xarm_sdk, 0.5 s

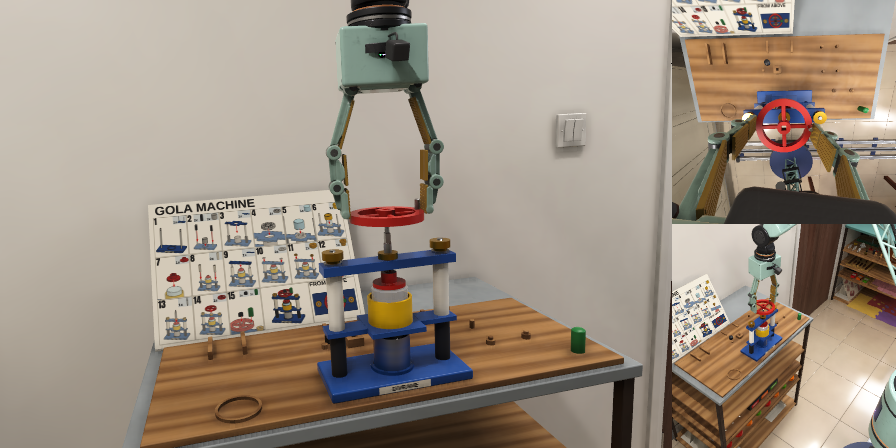R 779 -104 1168, 0 0 -100, -35 -94 0, 108. Base. Camera 144 268 1270, 90 -41 -18, -42 -90 -6
arm.set_servo_cartesian([778.8, -104.0, 1167.6, -179.9, 0.0, -20.7])
arm.set_gripper_position(521)
base.move(0.0, 0.0, 0.0)

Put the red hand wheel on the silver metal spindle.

arm.set_servo_cartesian([778.8, -104.0, 1161.8, -179.9, 0.0, -20.7])
arm.set_gripper_position(475)
base.move(0.0, 0.1, 0.0)
